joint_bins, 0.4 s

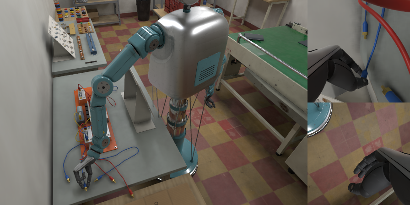R joints -14 15 -2 32 0 -23 1, -22 -415 603, -68 -22 -70, 73 -11 -67, 25, tips 15 27 124, 21 67 125, 4 67 126. L joints 10 64 -125 54 -151 42 -38, -132 751 835, -67 31 -67, -32 -94 -11, 2, tips 15 -33 125, 16 -57 126, 7 -45 63. Torso joints 470. Base. Camera -698 800 1795, 57 -48 -67, -63 -78 2

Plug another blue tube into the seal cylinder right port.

128 128 128 128 128 128 128 67 128 128 128 128 128 128 128 128 128 116 109 130 96 145 117 119 0 128 129 128 128 127 128 128 128 128 128 128 128 128
